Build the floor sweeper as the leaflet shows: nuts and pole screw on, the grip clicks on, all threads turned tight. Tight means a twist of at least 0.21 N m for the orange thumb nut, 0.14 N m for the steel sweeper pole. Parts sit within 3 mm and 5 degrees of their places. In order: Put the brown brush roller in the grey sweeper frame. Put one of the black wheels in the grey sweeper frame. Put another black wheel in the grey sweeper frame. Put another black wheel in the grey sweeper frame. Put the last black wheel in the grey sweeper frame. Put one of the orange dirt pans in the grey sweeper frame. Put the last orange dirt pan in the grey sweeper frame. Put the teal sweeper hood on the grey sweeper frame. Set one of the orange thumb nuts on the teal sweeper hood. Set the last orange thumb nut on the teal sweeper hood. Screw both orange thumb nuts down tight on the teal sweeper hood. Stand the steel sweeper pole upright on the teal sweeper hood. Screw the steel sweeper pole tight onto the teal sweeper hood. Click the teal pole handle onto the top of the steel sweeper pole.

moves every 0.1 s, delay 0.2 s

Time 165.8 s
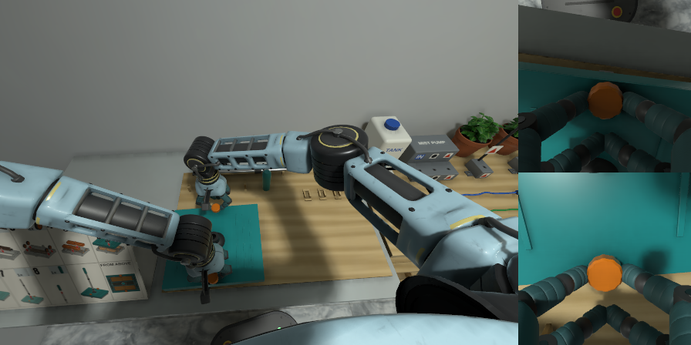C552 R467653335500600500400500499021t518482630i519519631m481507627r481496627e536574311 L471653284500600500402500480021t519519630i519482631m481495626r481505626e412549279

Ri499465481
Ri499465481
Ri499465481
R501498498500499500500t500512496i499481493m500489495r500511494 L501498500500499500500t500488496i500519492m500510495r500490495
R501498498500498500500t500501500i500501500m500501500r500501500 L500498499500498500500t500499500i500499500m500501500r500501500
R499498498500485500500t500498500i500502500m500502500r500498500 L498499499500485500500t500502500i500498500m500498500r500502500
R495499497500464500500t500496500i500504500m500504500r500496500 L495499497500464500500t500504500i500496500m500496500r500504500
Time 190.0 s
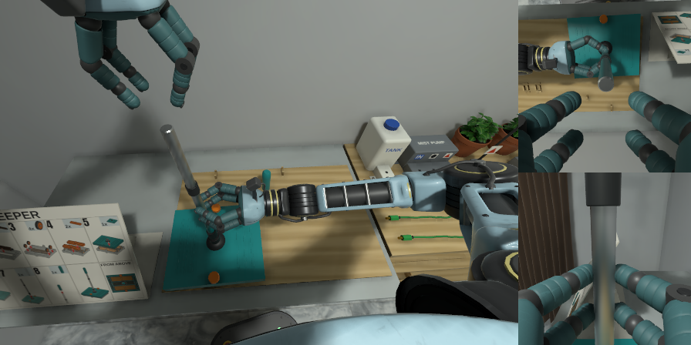C552 R470609305400500491491500600011t519486630i519513631m481513631r481486630e595581298 L470539310500600500400500497037t519527631i519474631m481474631r481526631e423495249

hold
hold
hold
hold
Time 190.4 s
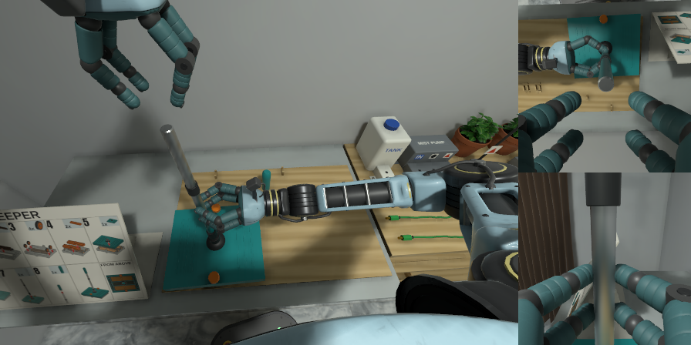C552 R470609305400500491491500600011t519486630i519513631m481513631r481486630e595581298 L470539310500600500400500497037t519527631i519474631m481474631r481526631e423495249

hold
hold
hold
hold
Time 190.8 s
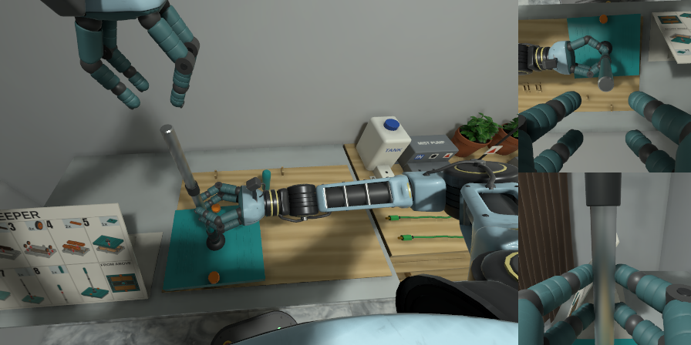C552 R470609305400500491491500600011t519486630i519513631m481513631r481486630e595581298 L470539310500600500400500497037t519527631i519474631m481474631r481526631e423495249

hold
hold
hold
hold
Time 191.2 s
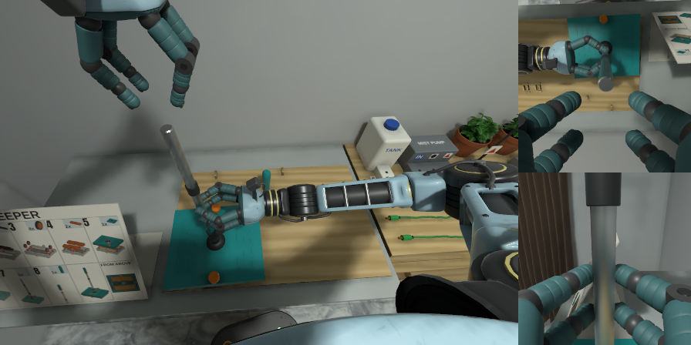C552 R470609305400500491491500600011t519486630i519513631m481513631r481486630e595581298 L470539310500600500400500497037t519527631i519474631m481474631r481526631e423495249

Rt500523488i500463475m500464475
hold
hold
hold
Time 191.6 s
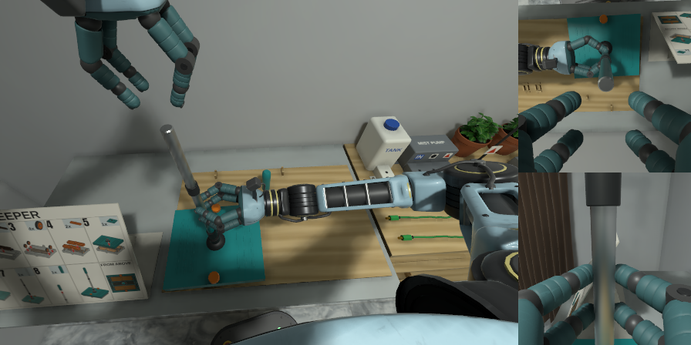C552 R470609305400500491491500600011t519486630i519513631m481513631r481486630e595581298 L470539310500600500400500497037t519527631i519474631m481474631r481526631e423495249

hold
hold
hold
hold
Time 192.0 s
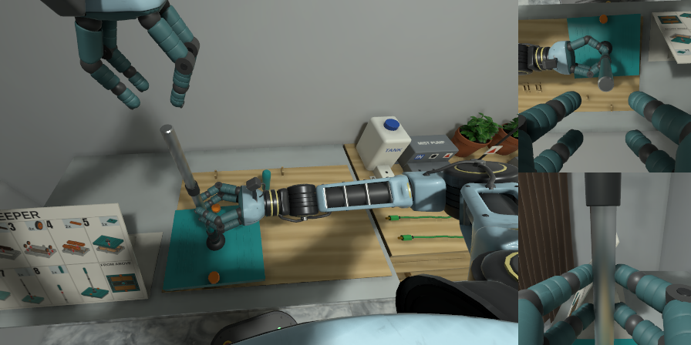C552 R470609305400500491491500600011t519486630i519513631m481513631r481486630e596581298 L470539310500600500400500497037t519527631i519474631m481474631r481526631e423495249

hold
hold
hold
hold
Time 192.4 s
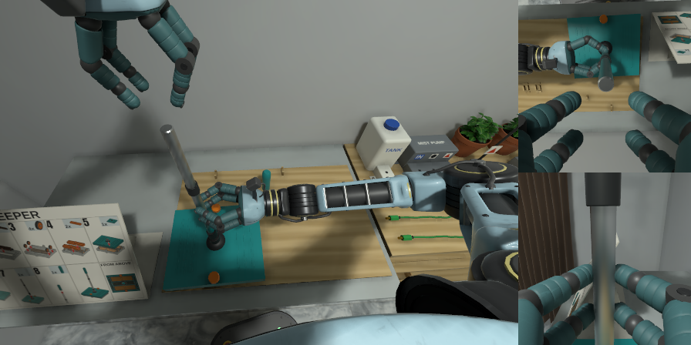C552 R470609305400500491491500600011t519486630i519513631m481513631r481486630e595581298 L470539310500600500400500497037t519527631i519474631m481474631r481526631e423495249

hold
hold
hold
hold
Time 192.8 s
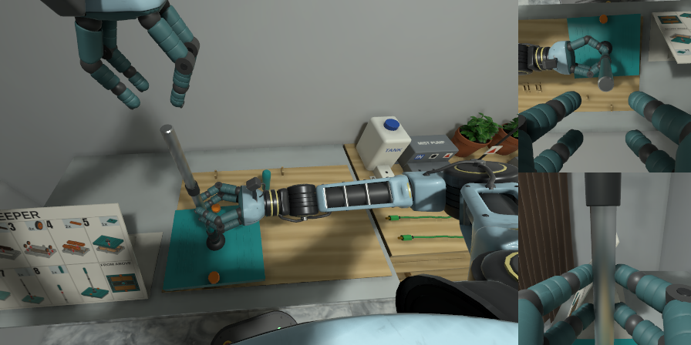C552 R470609305400500491491500600011t519486630i519513631m481513631r481486630e596581298 L470539310500600500400500497037t519527631i519474631m481474631r481526631e423495249

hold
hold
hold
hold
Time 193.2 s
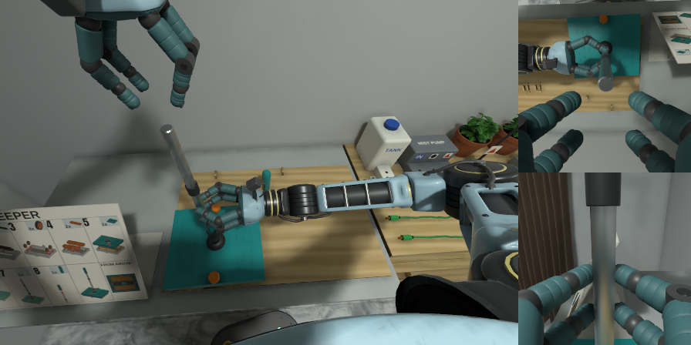C552 R470609305400500491491500600011t519486630i519513631m481513631r481486630e595581298 L470539310500600500400500497037t519527631i519474631m481474631r481526631e423495249

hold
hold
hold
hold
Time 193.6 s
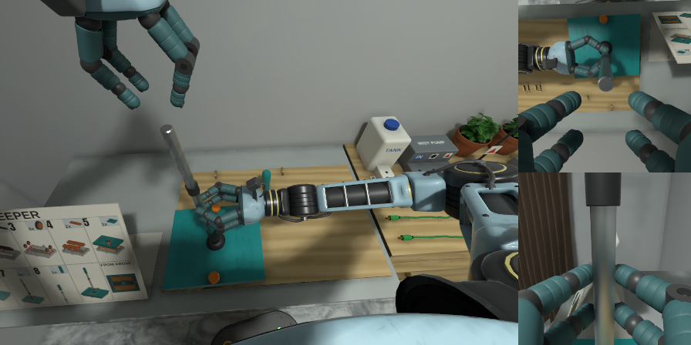C552 R470609305400500491491500600011t519486630i519513631m481513631r481486630e595581298 L470539310500600500400500497037t519527631i519474631m481474631r481526631e423495249

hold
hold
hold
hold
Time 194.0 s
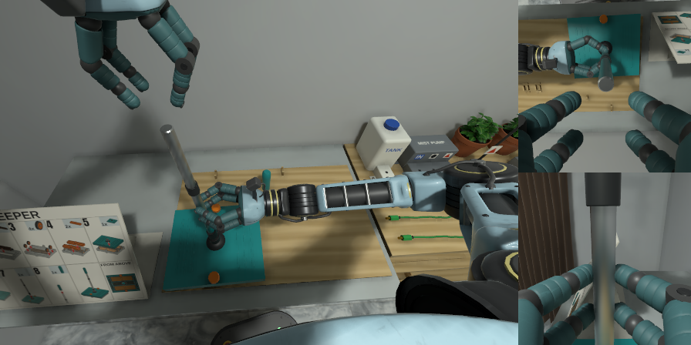C552 R470609305400500491491500600011t519486630i519513631m481513631r481486630e596581298 L470539310500600500400500497037t519527631i519474631m481474631r481526631e423495249

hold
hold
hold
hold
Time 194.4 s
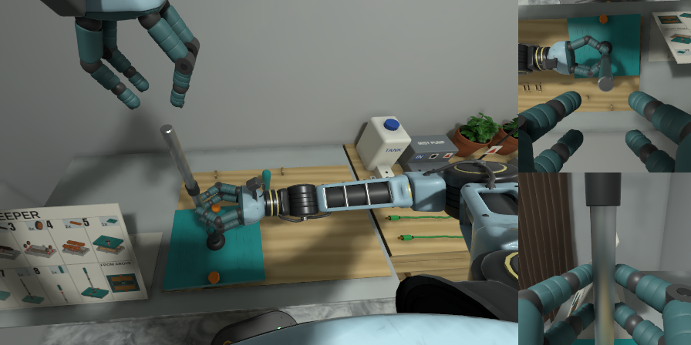C552 R470609305400500491491500600011t519486630i519513631m481513631r481486630e595581298 L470539310500600500400500497037t519527631i519474631m481474631r481526631e423495249

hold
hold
Rt500523489
hold
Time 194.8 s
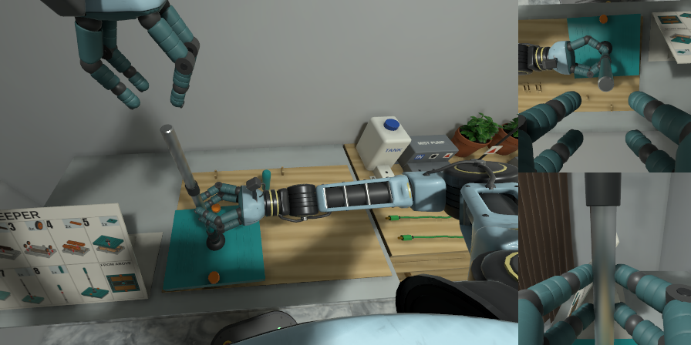C552 R470609305400500491491500600011t519486630i519513631m481513631r481486630e595581298 L470539310500600500400500497037t519527631i519474631m481474631r481526631e423495249

hold
hold
hold
hold
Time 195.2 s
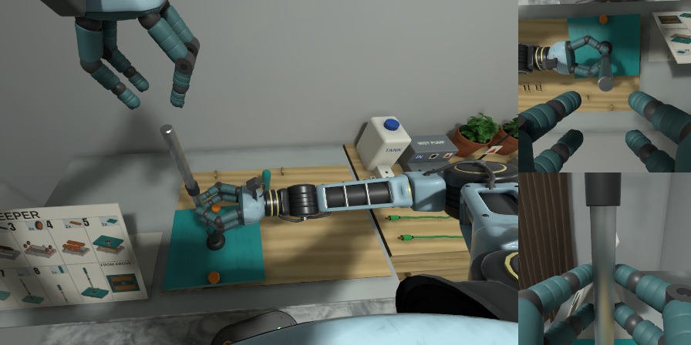C552 R470609305400500491491500600011t519486630i519513631m481513631r481486630e595581298 L470539310500600500400500497037t519527631i519474631m481474631r481526631e423495249

hold
hold
hold
hold
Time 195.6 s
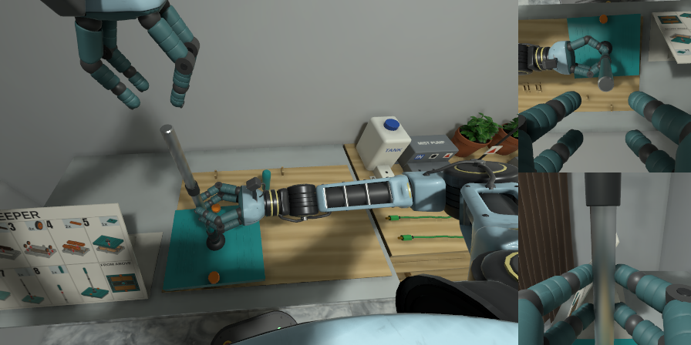C552 R470609305400500491491500600011t519486630i519513631m481513631r481486630e595581298 L470539310500600500400500497037t519527631i519474631m481474631r481526631e423495249

hold
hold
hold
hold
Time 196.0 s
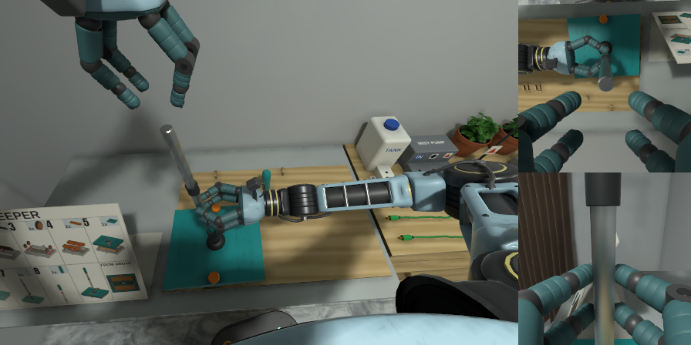C552 R470609305400500491491500600011t519486630i519513631m481513631r481486630e595581298 L470539310500600500400500497037t519527631i519474631m481474631r481526631e423495249

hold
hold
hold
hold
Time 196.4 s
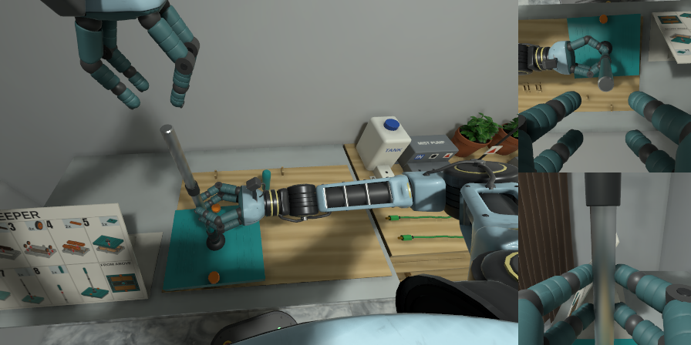C552 R470609305400500491491500600011t519486630i519513631m481513631r481486630e595581298 L470539310500600500400500497037t519527631i519474631m481474631r481526631e423495249

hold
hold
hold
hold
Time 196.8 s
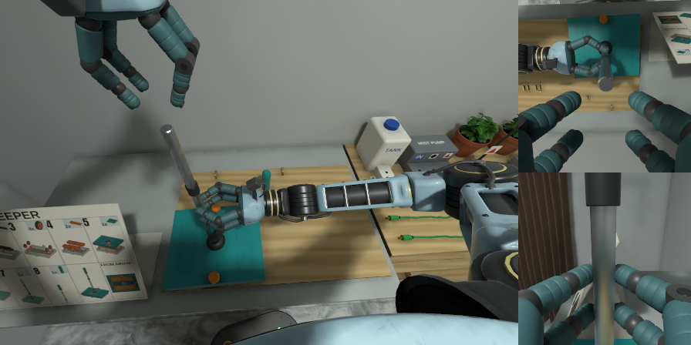C552 R470609305400500491491500600011t519486630i519513631m481513631r481486630e595581298 L470539310500600500400500497037t519527631i519474631m481474631r481526631e423495249

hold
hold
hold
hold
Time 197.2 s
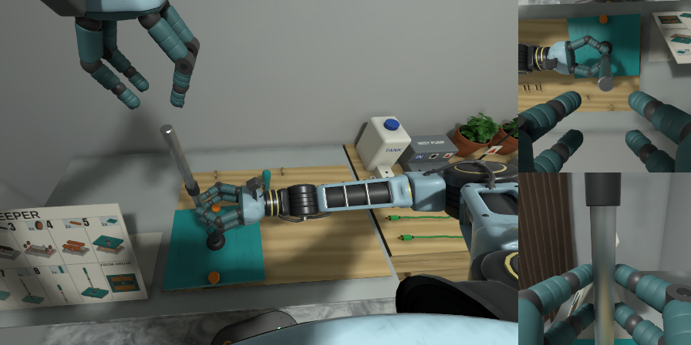C552 R470609305400500491491500600011t519486630i519513631m481513631r481486630e595581298 L470539310500600500400500497037t519527631i519474631m481474631r481526631e423495249

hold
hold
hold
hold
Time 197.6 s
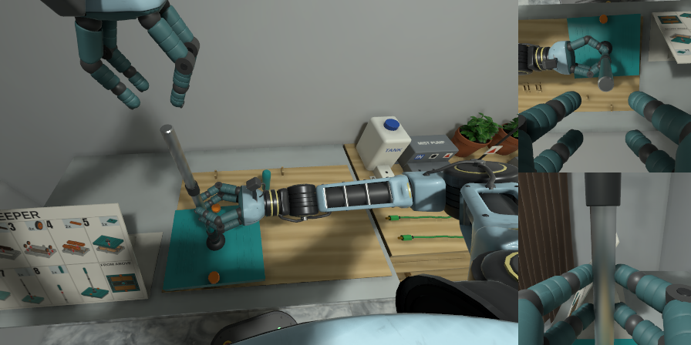C552 R470609305400500491491500600011t519486630i519513631m481513631r481486630e595581298 L470539310500600500400500497037t519527631i519474631m481474631r481526631e423495249

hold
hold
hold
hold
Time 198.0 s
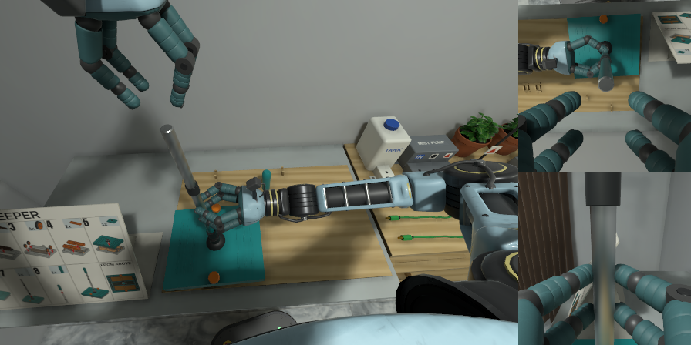C552 R470609305400500491491500600011t519486630i519513631m481513631r481486630e595581298 L470539310500600500400500497037t519527631i519474631m481474631r481526631e423495249

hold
Rt500522490i500463474m500463474
hold
hold
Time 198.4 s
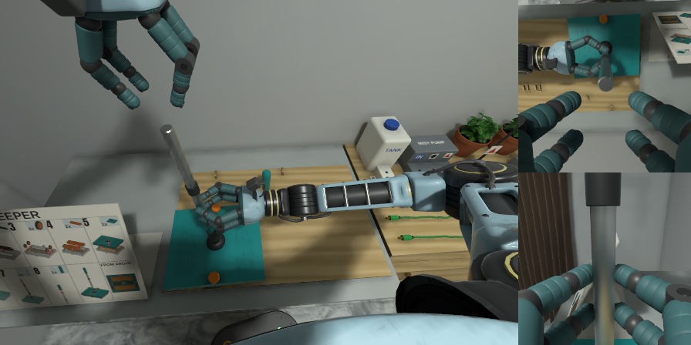C552 R470609305400500491491500600011t519486630i519513631m481513631r481486630e595581298 L470539310500600500400500497037t519527631i519474631m481474631r481526631e423495249

hold
hold
hold
hold
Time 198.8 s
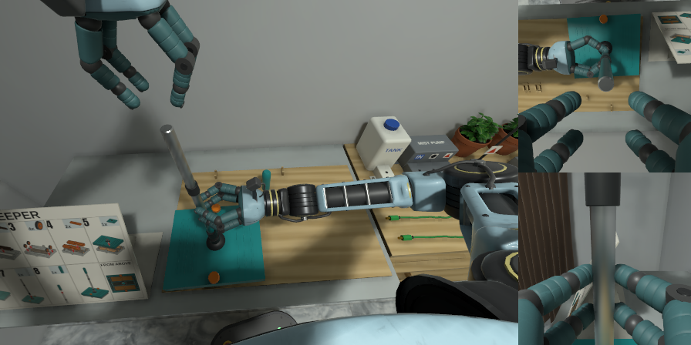C552 R470609305400500491491500600011t519486631i519513631m481513631r481486630e595581298 L470539310500600500400500497037t519527631i519474631m481474631r481526631e423495249

hold
hold
hold
hold
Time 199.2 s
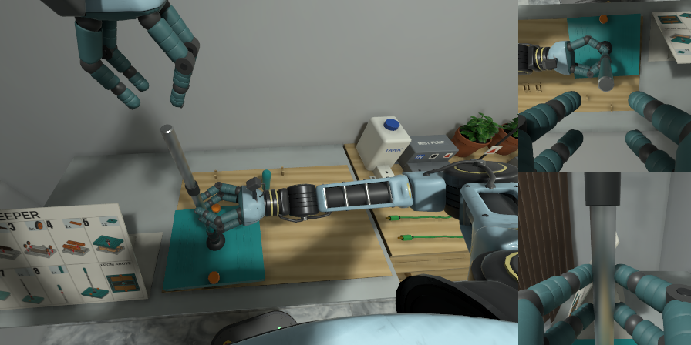C552 R470609305400500491491500600011t519486631i519513631m481513631r481486630e595581298 L470539310500600500400500497037t519527631i519474631m481474631r481526631e423495249

hold
hold
Rt500520491i500466478m500466478r500532481 L499512499t500497500i500502500m500502500r500498500
R500500499t500509497i500483492m500483492r500515493 L499524500t500494500i500505500m500505500r500495500
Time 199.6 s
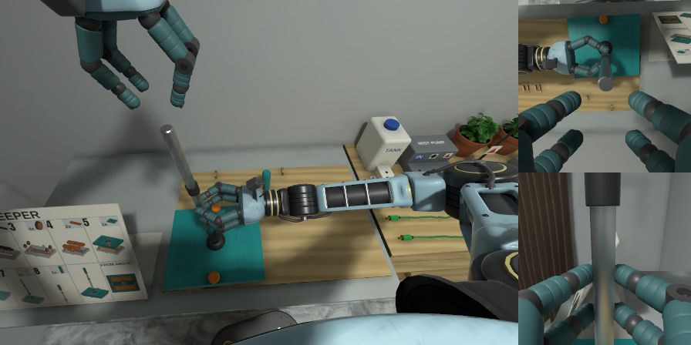C552 R470609305400500491491500600011t519486631i519513631m481513631r481486630e595581298 L470539310500600500400500497037t519527631i519474631m481474631r481526631e423495249

Rt500499500i500501500m500501500r500499500 L499531499
Rt500497500i500503500m500503500r500497500 L500530499t500494500i500505500m500505500r500495500
L499524498t500494500i500505500m500505500r500495500
L499518498t500494500i500505500m500505500r500495500
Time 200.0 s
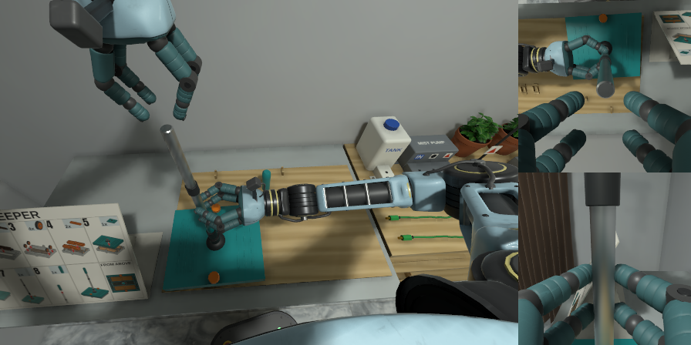C552 R470609306400500491491500600013t519485631i519514631m481514631r481485630e595581298 L469546310500600500400500497029t519522631i519477631m481477631r481523631e422496250

L499511498t500494500i500505500m500505500r500495500
L500505499500501500500t500494500i500505500m500505500r500495500
Lt500500499i500505500m500505500r500495500
L501500499500502500500t500501499i500499500m500505500r500495500
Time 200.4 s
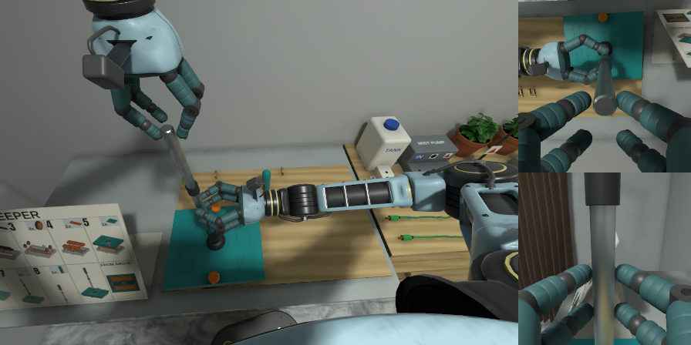C552 R470609306400500491491500600017t519483631i519516631m481516631r481483630e596581298 L469553310500600500400500497017t519516631i519482631m481482631r481518631e420497251

Li500499500m500505500r500495500
L501500499500503500500m500505500r500495500
L501499498500510500500m500505500r500495500
L503499498500520500500m500505500r500495500
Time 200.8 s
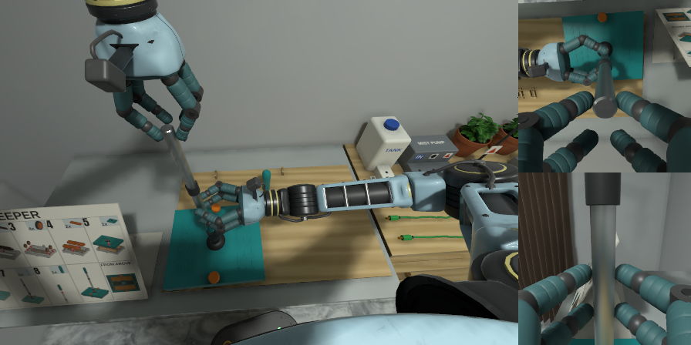C552 R470609306400500491491500600017t519483631i519516631m481516631r481483630e595581298 L469553310500600500400500499016t519516631i519484631m481487631r481513631e420498251

L506499497501537500500m500505500r500495500
L508500496500553500500t500496499i500507498m500505498r500495498
L509500494500564500500t500488495i500520492m500517490r500483490e492512513
L508500492500568500500t500480490i500530484m500527481r500472481e492513512
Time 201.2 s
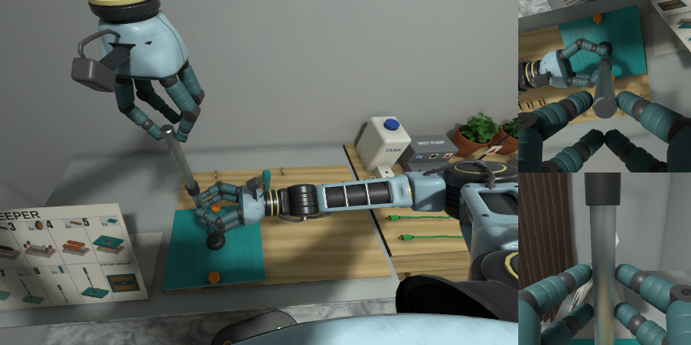C552 R470609306400500491491500600017t519483631i519516631m481516631r481483630e596581298 L471553310500600500402500521017t519516631i519483631m481493631r481507631e419499253

L507500490500570500500t500478488i500532481m500530478r500470478e491513511
L505500489500570500500t499479489m500529479e489515511
L503499488500570500500t499479490r500471479e488515510
L500499488500570500500e488515509
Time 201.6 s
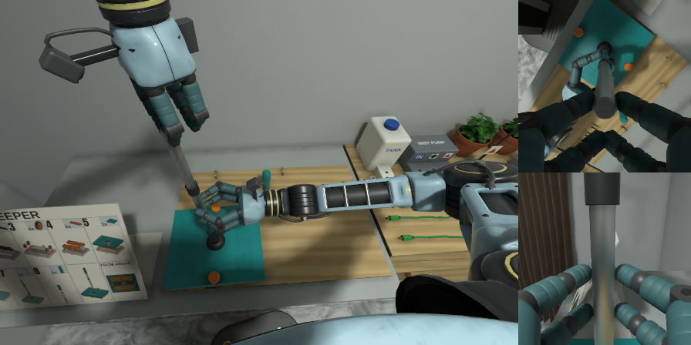C552 R470609305400500491491500600017t519482631i519516631m481516631r481482630e595581298 L473554308500600500445500584011t519514630i519486630m481495630r481505630e416503257

L498499488500570500500
L496499488500570500500
Ri500501500m500501500 L494499489500570500500
L492499491500570500500e487517507
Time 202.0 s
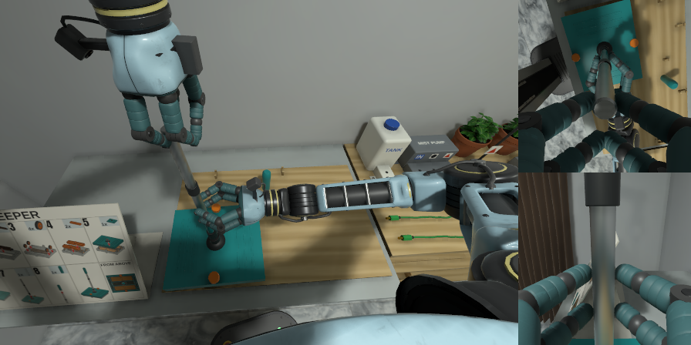C552 R470609305400500491491500600017t519483631i519516631m481516631r481482630e596581298 L474554304500600500526500597011t519514630i519486630m481495630r481505630e412508260

L491500493500570500500e488517506
Ri500501500 L490500494500570500500e489517506
L489499497500570500500e490518507
Rm500501500 L489499499500570500500e491518507
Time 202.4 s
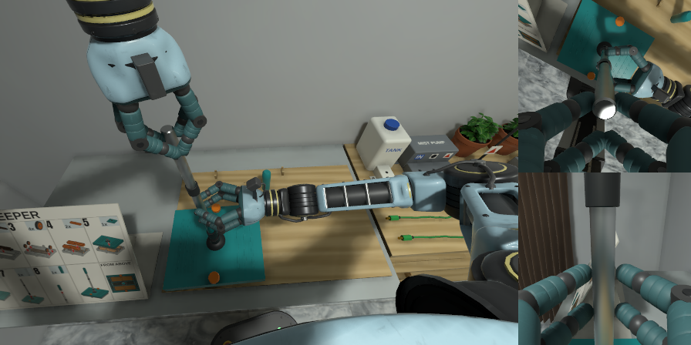C552 R470609305400500491491500600018t519483631i519517631m481517631r481482630e596581298 L472554301500600500589500545011t518514630i519486630m481495630r481505630e408514262

Rt500499500i500501500 L489500502500570500500e493513504
L490500503500570500500e495509502
L492500505500570500500e497502499
L493499507500570500500e499502501
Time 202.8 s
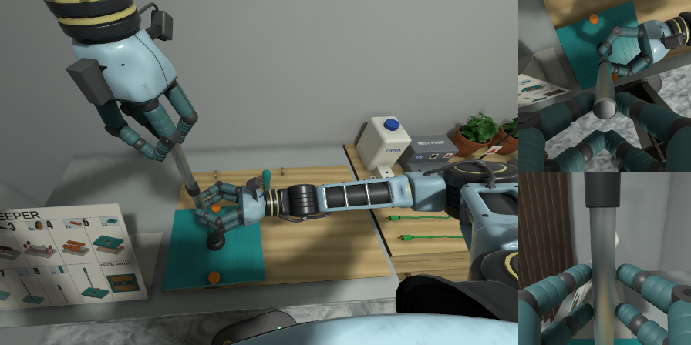C552 R470609306400500491491500600019t519482631i519518631m481517631r481482630e596581298 L468554301500600500593500464011t518514630i519486630m481495630r481505630e404520264

Rm500501500r500499500 L495499509501570500500e501499500
Rr500499501 L497499509501570500500e502502503
L500499509500570500500e505499503
L501500509500567500500e506501505
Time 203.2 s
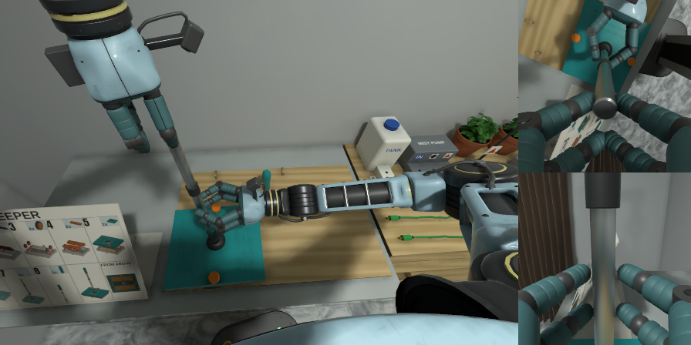C552 R470609306400500491491500600020t519482631i519518631m481518631r481482630e596581298 L465554304500600500536500407011t518514630i519486630m481495630r481505630e404521264

L502499506500547500500
L501499502500525500500
hold
L500499499t500485494i499525487m500522486r500478486
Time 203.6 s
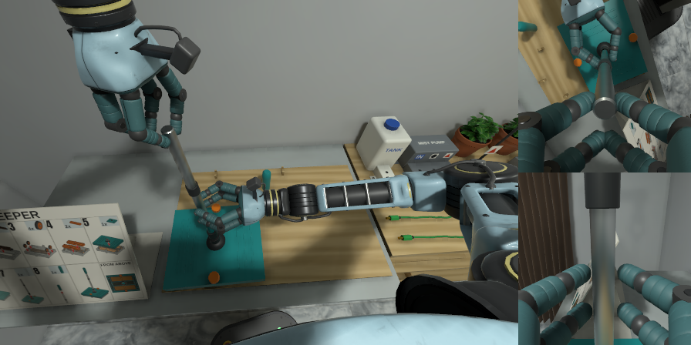C552 R470609305400500491491500600020t519482631i519518631m481519631r481481631e596581298 L465554307500600500462500408011t518514630i519486630m481495630r481505630e405521265

Lt500491497i499516493m500514493r500486493
Lt500492497i499515493m500513493r500487493
Lt500491497i499515494
Li499515494m500513493
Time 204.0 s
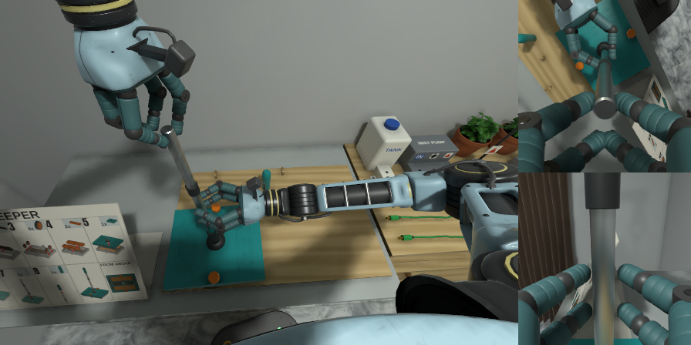C552 R470609305400500491491500600020t519482631i519518631m481519631r481481631e596581298 L465554307500600500455500411012t519514630i519486630m481495630r481505630e405521266

hold
hold
hold
hold
